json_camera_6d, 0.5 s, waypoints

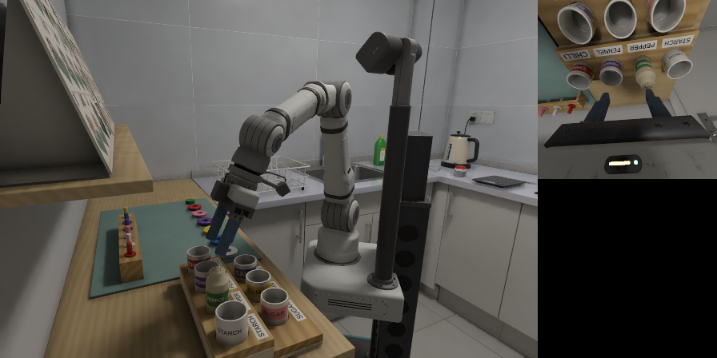R -102 122 615, -39 92 4, 40 21 -89, 64. Base. Camera 435, 0 -97 -24
{"arm": {"position": [-0.102, 0.122, 0.615], "rotation": [0.828, 0.333, 0.450, 0.401, 0.208, -0.892], "gripper": 0.064}, "base": [0.000, 0.000, 0.000]}

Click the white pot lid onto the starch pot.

{"arm": {"position": [-0.114, 0.148, 0.802], "rotation": [0.969, 0.036, 0.245, 0.232, 0.219, -0.948], "gripper": 0.070}, "base": [0.000, 0.000, 0.000]}
